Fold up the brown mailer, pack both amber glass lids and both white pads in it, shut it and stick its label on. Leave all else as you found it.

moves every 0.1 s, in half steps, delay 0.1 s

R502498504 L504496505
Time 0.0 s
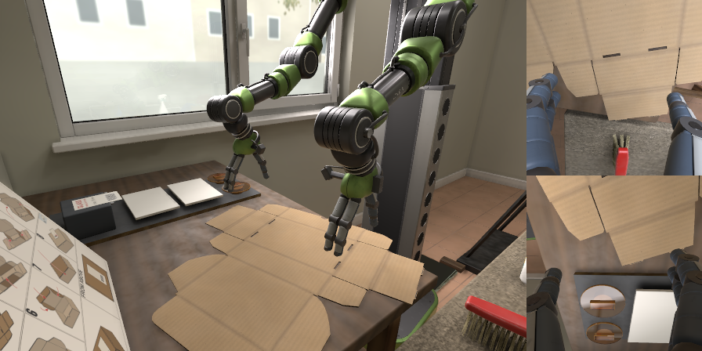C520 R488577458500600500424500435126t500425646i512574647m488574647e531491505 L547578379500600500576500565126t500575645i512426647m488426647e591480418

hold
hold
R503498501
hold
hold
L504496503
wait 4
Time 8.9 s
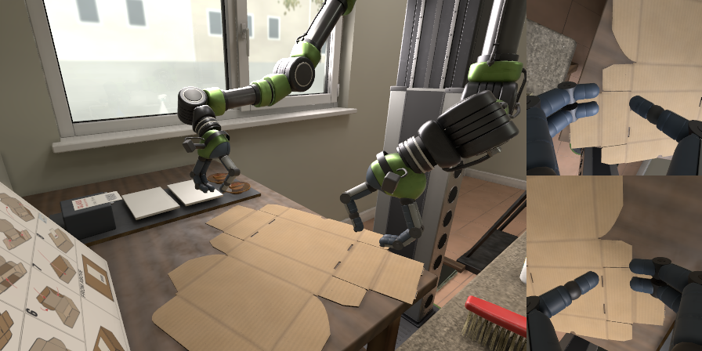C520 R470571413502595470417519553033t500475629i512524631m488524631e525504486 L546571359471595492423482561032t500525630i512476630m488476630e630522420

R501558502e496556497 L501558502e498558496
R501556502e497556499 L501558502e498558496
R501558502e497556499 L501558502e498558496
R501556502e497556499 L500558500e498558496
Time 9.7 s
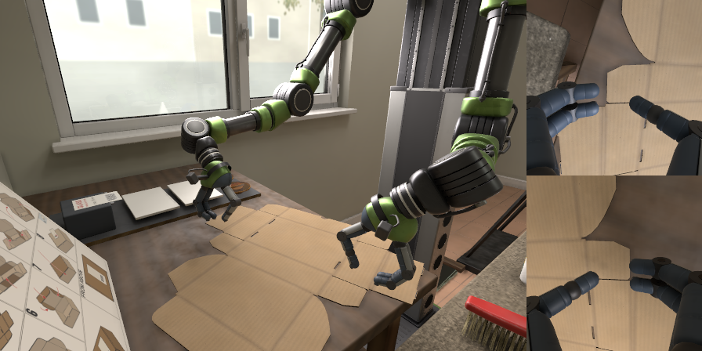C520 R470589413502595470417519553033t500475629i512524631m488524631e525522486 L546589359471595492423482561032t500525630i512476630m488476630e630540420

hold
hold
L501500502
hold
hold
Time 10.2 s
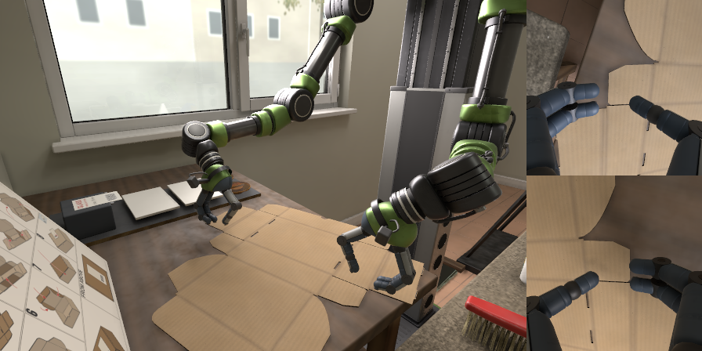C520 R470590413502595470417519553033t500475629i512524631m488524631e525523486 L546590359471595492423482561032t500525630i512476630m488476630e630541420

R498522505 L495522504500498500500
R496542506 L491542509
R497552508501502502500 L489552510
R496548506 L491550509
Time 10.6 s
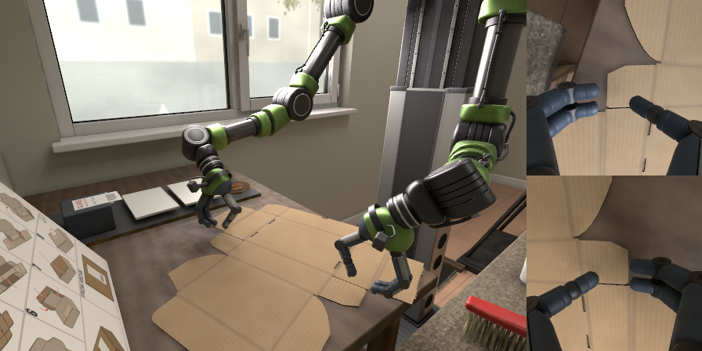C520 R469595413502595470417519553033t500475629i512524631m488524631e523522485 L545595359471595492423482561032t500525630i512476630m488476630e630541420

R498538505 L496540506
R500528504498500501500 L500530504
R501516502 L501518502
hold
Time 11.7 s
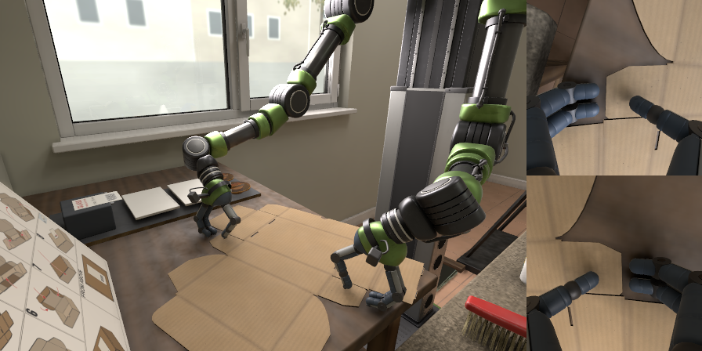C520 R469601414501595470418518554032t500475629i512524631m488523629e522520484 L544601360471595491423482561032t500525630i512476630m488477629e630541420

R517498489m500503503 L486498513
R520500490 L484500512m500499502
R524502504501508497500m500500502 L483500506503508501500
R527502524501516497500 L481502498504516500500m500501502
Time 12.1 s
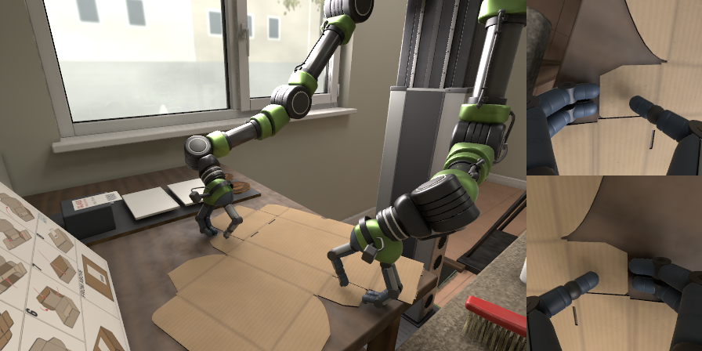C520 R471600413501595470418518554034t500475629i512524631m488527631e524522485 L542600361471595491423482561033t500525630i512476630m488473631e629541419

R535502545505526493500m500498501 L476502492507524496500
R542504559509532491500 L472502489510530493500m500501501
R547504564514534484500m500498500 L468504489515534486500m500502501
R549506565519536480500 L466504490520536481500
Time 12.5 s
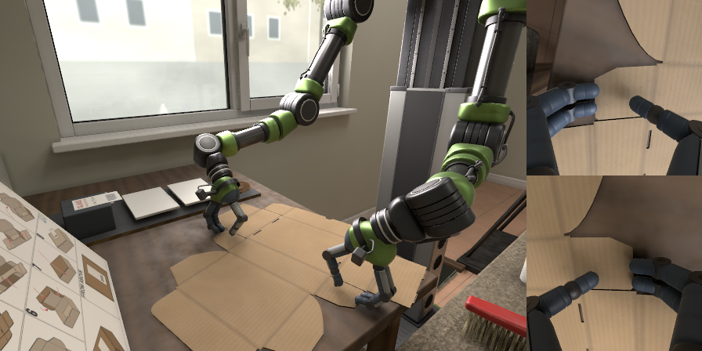C520 R475600419500596473426518565034t500475629i512524631m488527632e534530492 L539600360473596499430482569033t500525630i512476630m488474631e622539411

R549506559519534475500m500497499 L467504492521534479500
R544506550519528475500 L471504496520530477500m500503501
R532504533513520480500m500496499 L482502500514520482500m500503500
L490502503
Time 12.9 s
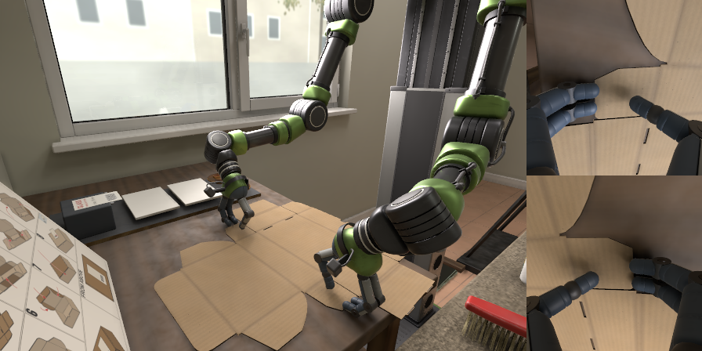C520 R482601428507598483441518578034t500475629i512524630m488526631e540534497 L534601359486598512441481579033t500525630i512476630m488474631e610534399

Rm500496499 Lm500504500
Rm500496499 L500502504502502499500i500499501
Ri500501501m500495499 Lm500504499
Lm500505499
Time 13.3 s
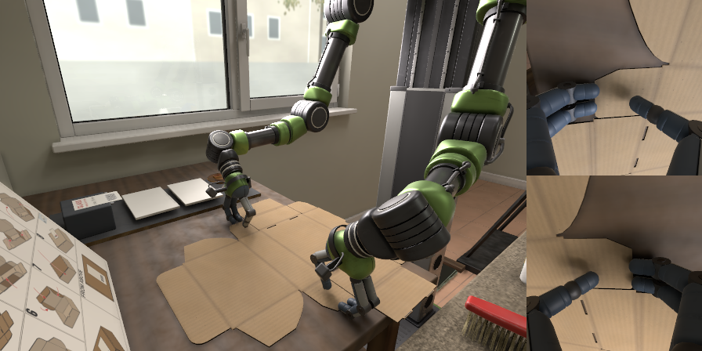C520 R483601430510598484444519581033t500475629i512524630m488526631e540534497 L533601359489598515443482580033t500525630i512476630m488474632e608533398

hold
Ri500502501
R504504500m500495498 Li500498501m500505498
Ri500502502m500494498e496486497 Lm500506498e495484494
Re494474496 L500504504i500498502e491470491
Ri500503502e490460494 Le490458489
Rm500494498e489452492 Lm500507498e489450486
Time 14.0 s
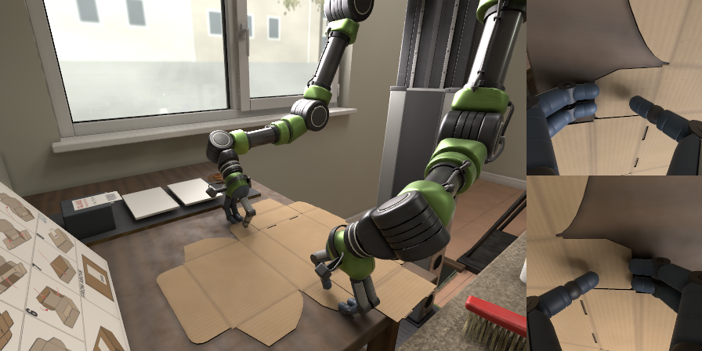C520 R483601430510598484444519581033t500475629i512523630m488526631e540531497 L533601359489598515443481580033t500525630i512476630m488474631e608530397

Ri500503503e487446491 Lm500507497e486442485
Ri500504503e484440490 Li500497502e485438483
Rm500493498e481438489 Le481434480
Re480440487 L500502504m500508497e481436478
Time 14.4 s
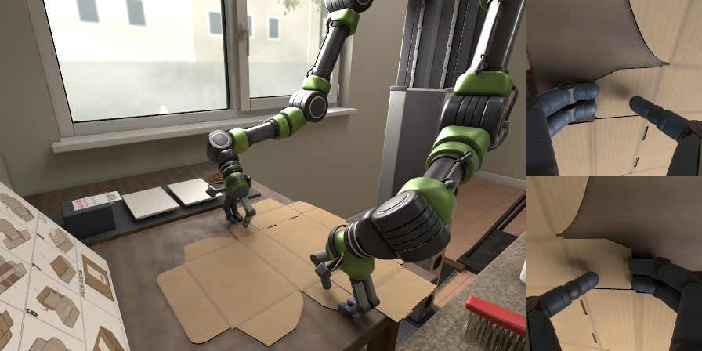C520 R483601430510598484444519581033t500475629i512523630m488526631e538522496 L533601359489598515443481580033t500525630i512476630m488474631e606520395

R506502499m500493497e480446487 Li500497503e481442480
Ri500505503e483454488 Le482450482
Rm500492497 Li500496503
Lm500509496
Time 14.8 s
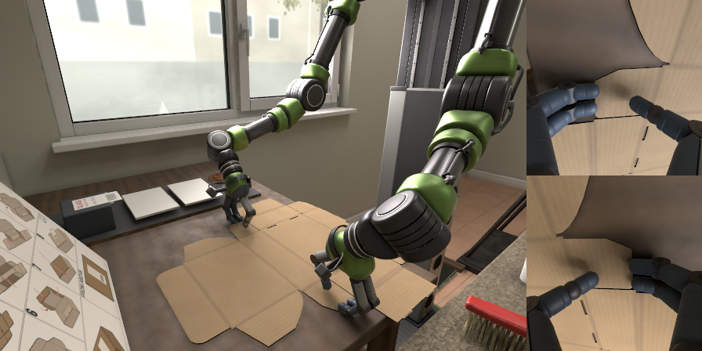C520 R483601430510598484444519581033t500475629i512524630m488526631e535514494 L533601359489598515443481580033t500525630i512476630m488474631e604512393

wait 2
Ri500505503 Li500495503
Ri500506504m500491496
Lm500510496
hold
R505502502m500490496 L501500506i500495504m500510495
R501500506501498497500 L506486513501498502500i500494504
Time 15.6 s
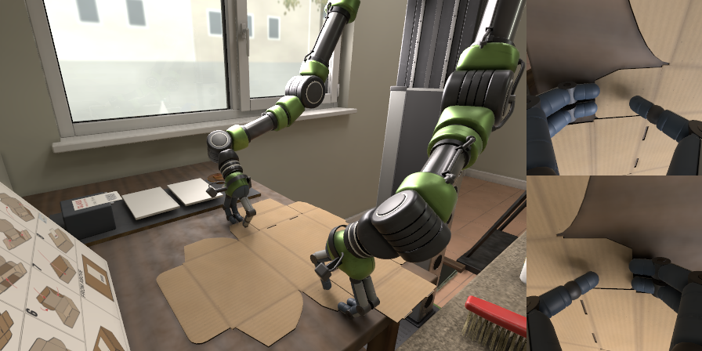C520 R483601430510598484444519581033t500475629i512524630m488526631e535514494 L533601359489598515443482580033t500525630i512476630m488474631e603512393

R497498512500496496500 L510472526500496500500
R497496512i500507504 L508458558495496503500m500511495
R501496511499496498500i500506503m500493496 L501450589488496503500i500500499m500499501
Ri500503501m500503501 L493464614484496503500i500504497m500494503
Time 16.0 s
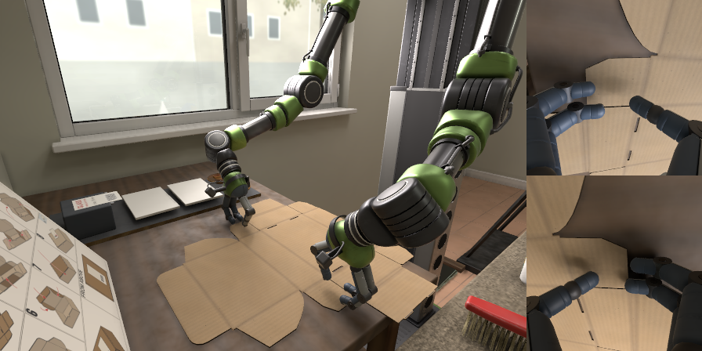C520 R483601431512598485442519579030t500475629i512526633m488517627e534513494 L534596365488599512442483580031t500525630i512471633m488483627e611518402

Rm500507503 L488482626480498501500m500493503
Ri500501500m500507503 L484506628479498499500m500495502
R500500500 L484522621479500499500
Ri500499499m500502501 L485534610481500498500
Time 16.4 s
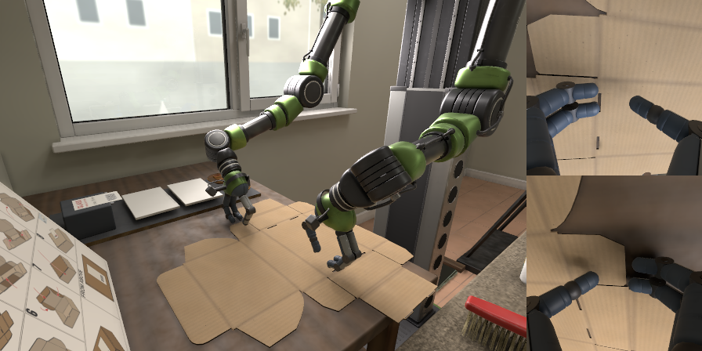C520 R483600432512598485442519579034t500475629i512527633m488523630e534513494 L531595385488599501441493580032t500525630i512475631m488476630e619522416

Ri500499499 L487538597484500499500
Ri500499499 L493540568488500499500
Ri500498499 L499538538
L501528515
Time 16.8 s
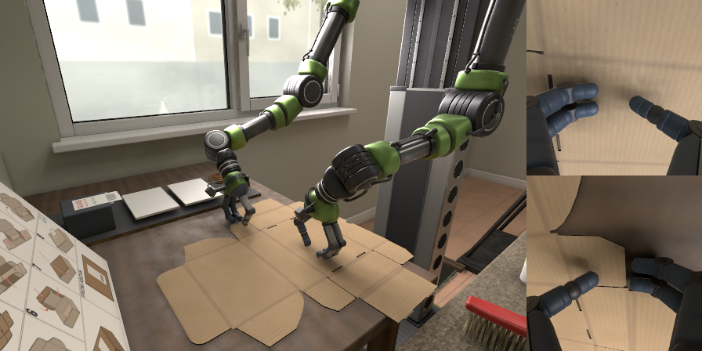C520 R483601431512598485442519579034t500475629i512526631m488524631e534513494 L529601397489599493441499581032t500524629i512475631m488476630e622523421

hold
hold
L505514502500500500500t500503502m500501502
L505514502t500504503m500501503
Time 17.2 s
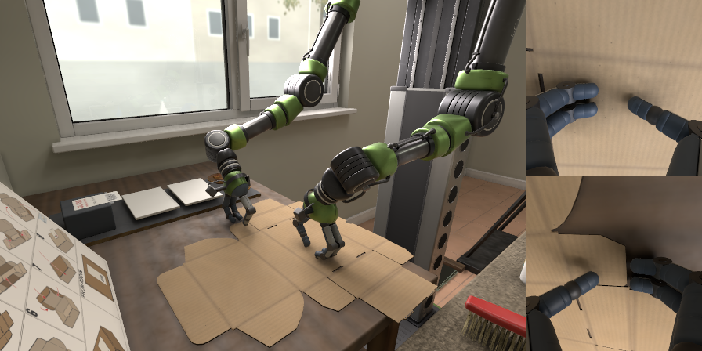C520 R483601431512598484442519579033t500475629i512525631m488524631e534513494 L529601397489599493441499581031t500523628i512475631m488475629e622523421

hold
Lt500505503
Lm500501504
Lt500506504
R497500499
Lt500506504m500500504
Lm500500504
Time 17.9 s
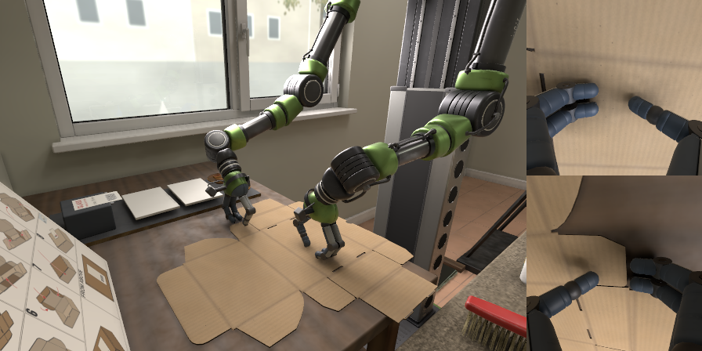C520 R483601431512598484442519579033t500475629i512525631m488524631e533513494 L529601397489599493441499581031t500524629i512475631m488476630e622523421

Lt500507504
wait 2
R505504496 Lt500507504m500499505
R507508492 Lt500508504
R511506486
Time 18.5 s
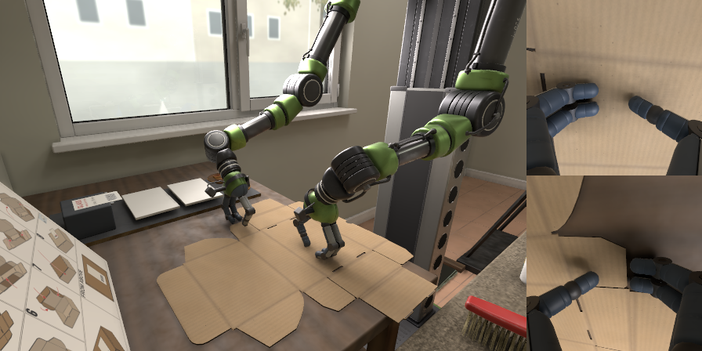C520 R483601431512598485442519579033t500475629i512525631m488524631e533512493 L529601397489599493441499581032t500524629i512475631m488476630e622523421

R513502485
R513492485 Lt500508503m500498504
R514480487i500499500
R513466485499500498500i500497499 Lt500508503m500498504
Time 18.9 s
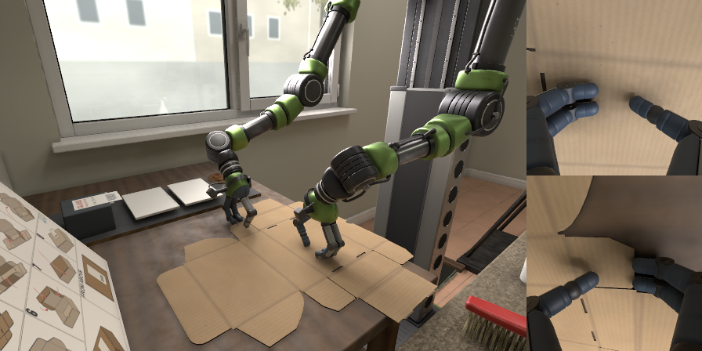C520 R484600429511598485442519579037t500475629i512529632m488529632e534513493 L529601397489599493441499581033t500525630i512475631m488476630e622523421

R514456484496500497500i500494498m500495498 Lm500498504
R517452481493500495500m500493498
R520454477488500490500i500491497m500491497
R524458471485500487500i500489497m500489497
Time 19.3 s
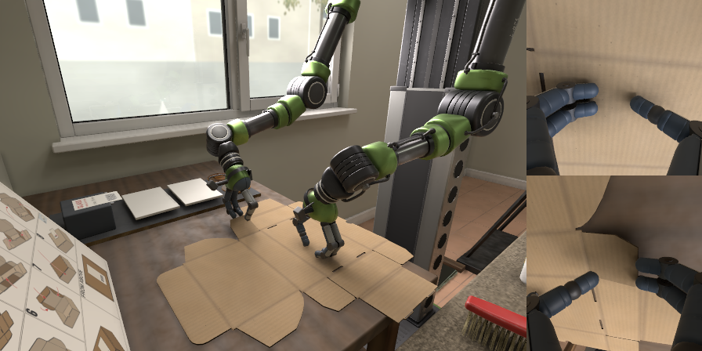C520 R485593427513598482442522579040t500475629i512531632m488531632e537515495 L529601398489599493441499581034t500526630i512475631m488475631e622523421

R526464467482500486500i500488497m500488497
R531470463480498485500i500487497m500487497
R534478457479498484500m500488498
R536488456479498484500i500492500 Lt500506503m500500504
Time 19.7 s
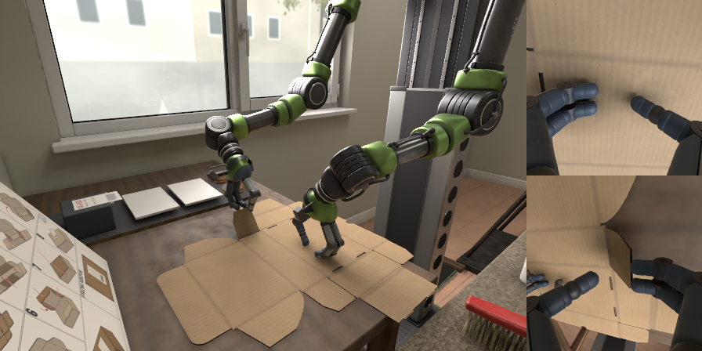C520 R489585423519594473444533576028t500475629i512519626m488520626e538515495 L529601398489599492441500581035t500527630i512475631m488474631e622523421

R536494456480500485500i500497503m500497503
R534498457475500494500i500503505m500503505 Lt500505503
R537504457472500502500i500507507m500507507 Lt500504503
R537516457473498509500i500508505m500508505 Lt500503503
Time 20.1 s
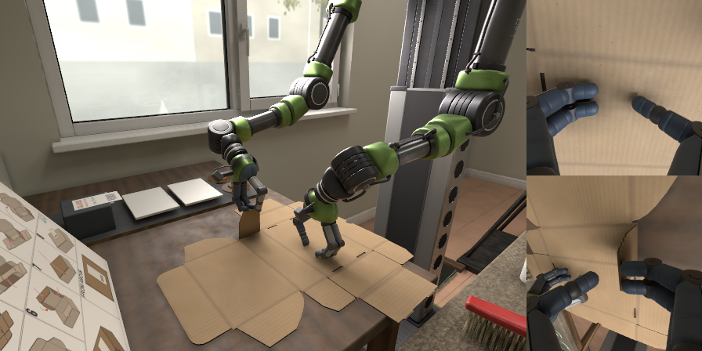C520 R495585415524589462445545571027t500475629i512518630m488518630e539516495 L529601397489599493441499581035t500528630i512475631m488476631e622523421

R535528458478500511500i500506502m500506502 Lt500502502
R531544463489500510500i500504500m500505501 Lm500499503
R525558470500500509500i500502499 Lt500502502m500499503
R518560473507502510500m500503500
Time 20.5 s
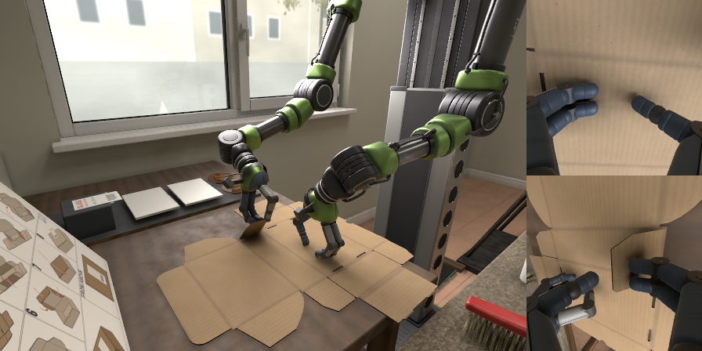C520 R499590409519587455443547567033t500475629i512524631m488524632e542516494 L529601397489599493441499581035t500527630i512475631m488475631e622523421

R516556479512502510500 Lt500501502
R511542486
R505520493
R499478503
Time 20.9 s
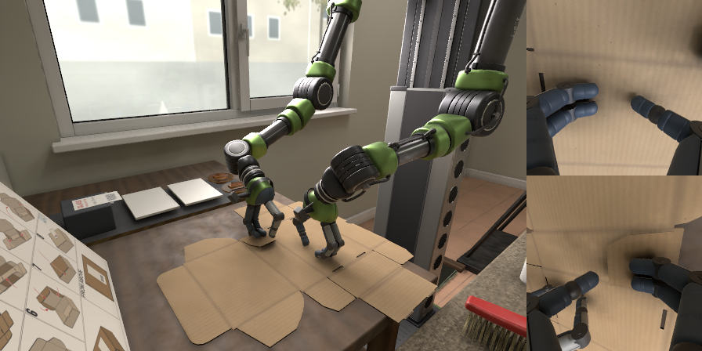C520 R501597406515590459441541570033t500475629i512524631m488525630e541515491 L529601398489599493441499581035t500527630i512475631m488474631e622523421

R495438509 Lt500501501
R488404521501500502500m500501501
R487390533504502505500 Lt500500501
R513402554507506510500m500499500 Lm500500503
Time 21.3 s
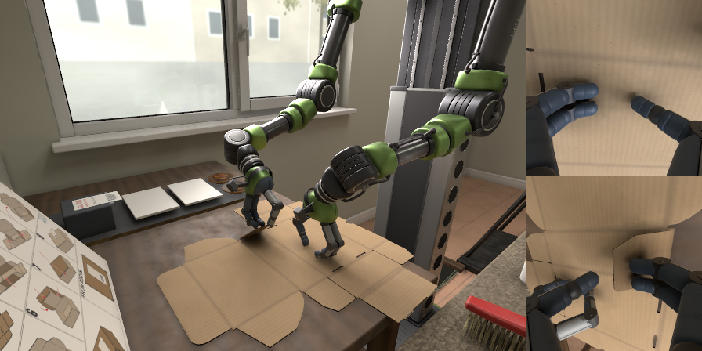C520 R500586409514591460441540570034t500475629i512524631m488526631e546518496 L529601398489599493441499581035t500527630i512475631m488475631e622523421

R545424574508508516500m500498499
R574450588507510519500
R595468594504510522500 Lm500501503
R605484593502510523500 Lt500499501
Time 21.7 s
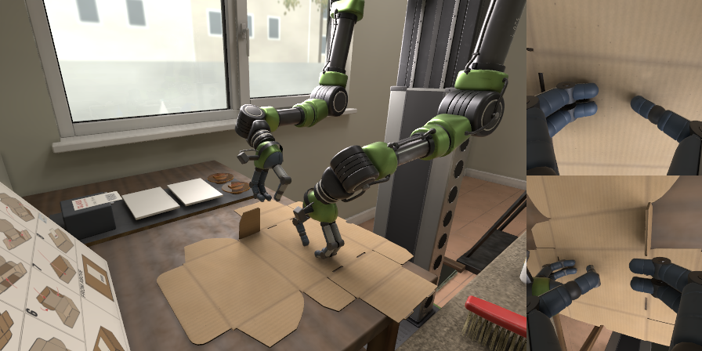C520 R508576421503593463441531575033t500475629i512524631m488525631e563524509 L529601398489599493441499581035t500527630i512475631m488474631e622523421

R610500589501510524500
R615520580496506524500
R616538570493502526500
R617556561488498526500
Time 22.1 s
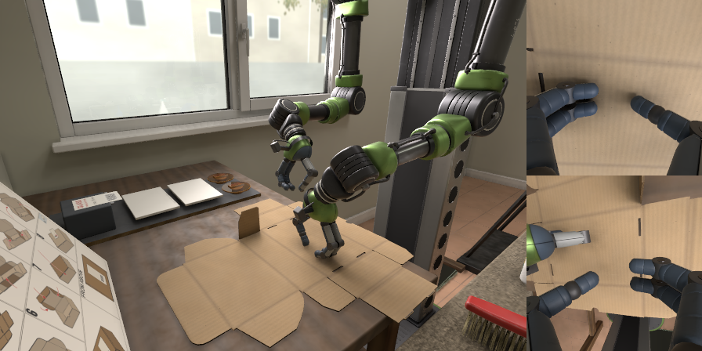C520 R526578434489592462440524577033t500475629i512524631m488525630e584523528 L529601398489599493441499581035t500527630i512475631m488474631e622523421

R617564552488498526500 Lm500502503
R616570550485496525500 Lt500498500m500502502
R615572549485496525500
R610572549487496524500
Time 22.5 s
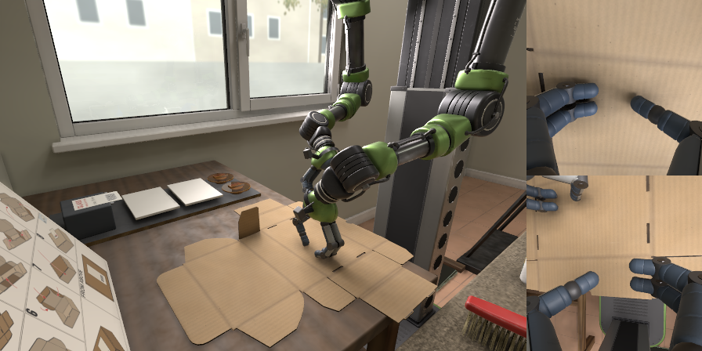C520 R544588442477586455436521574033t500475629i512524631m488525630e593517547 L529601398489599493441499581034t500526630i512475631m488474630e622523421

R605570547487496524500
R577552538491498518500 Lm500503503
hold
R514512511498500505500 Lt500498501
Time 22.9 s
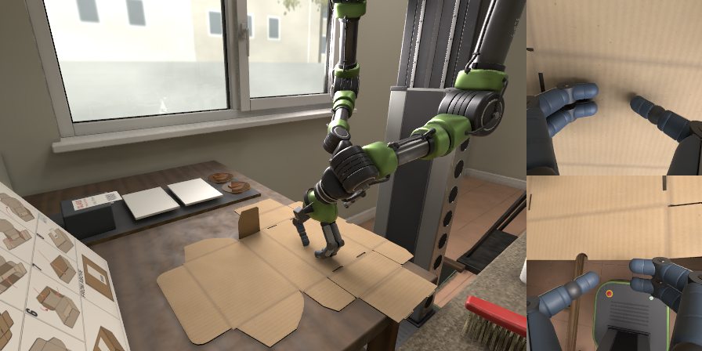C520 R558597448468581450433518572033t500475629i512524631m488524630e585513560 L529601398489599493441499581034t500526629i512475631m488475630e622523421

hold
R502502499
Lt500498500
R499500498
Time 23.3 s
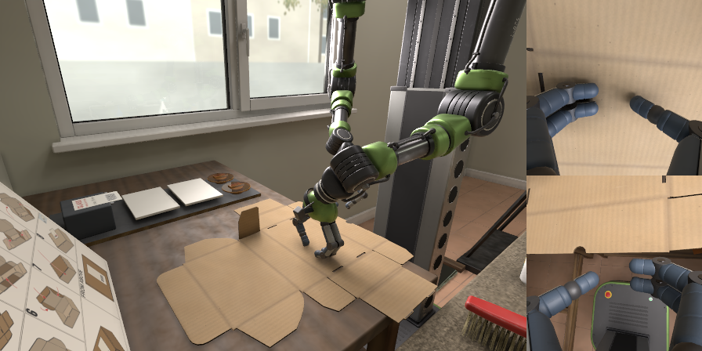C520 R559597449467580450432517572033t500475629i512524631m488524630e584512561 L529601398489599493441499581033t500526630i512475631m488475631e622523421

R474488488504500494500 Lm500502502
R443472479507500488500
R410456470512502483500
R389448468515502480500
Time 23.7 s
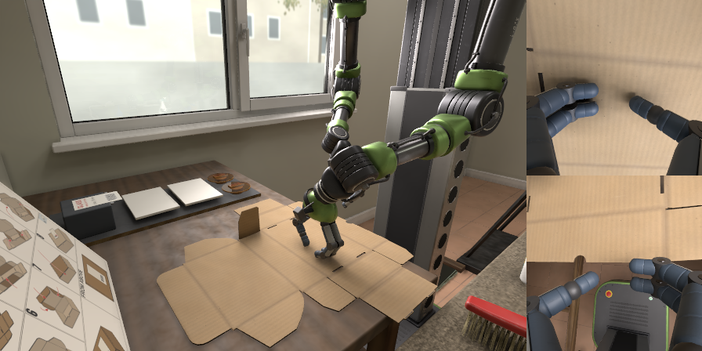C520 R552594446472583452433519572033t500475629i512524631m488524630e591514555 L529601398489599493441499581032t500525629i512475631m488476630e622523421

R373442464518502478500
R367440465519502475500 Lt500499501m500501503
R364438464521502474500
R364438464521504474500
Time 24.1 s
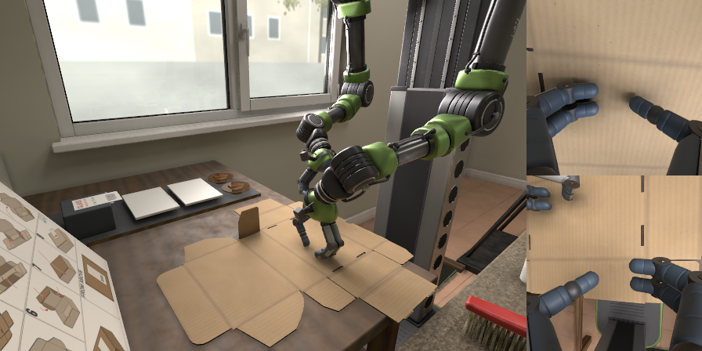C520 R532585440483590460437521574033t500475629i512524631m488524630e590521535 L529601398489599493441499581032t500525629i512475631m488476630e622523421

R364440464521504474500 Lt500500501
R364448464521502474500
R363468466519500475500 Lm500500503
R367506474520500477500
